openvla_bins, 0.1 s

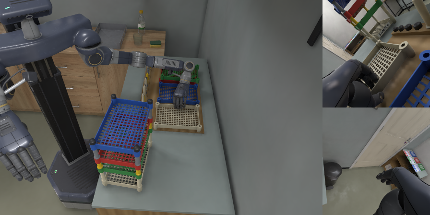R -339 127 578, -4 70 71, 66 55 -51, 96, tips 15 -12 123, 21 106 124, 4 106 125, -13 107 122, -28 104 102. L 97 -9 1302, -3 88 48, 39 -43 82, 11, tips 16 -34 123, 21 -62 125, 3 -59 125, -13 -54 122, -28 -59 110. Base. Camera 945, 4 -71 -71

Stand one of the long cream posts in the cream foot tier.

128 128 128 128 128 128 255 128 128 128 128 128 128 128 128 128 128 128 128 128 128 128 128 128 128 128 128 128 55 128 128 128 128 129 128 129 128 128 128 127 128 128 128 128 128 128 128
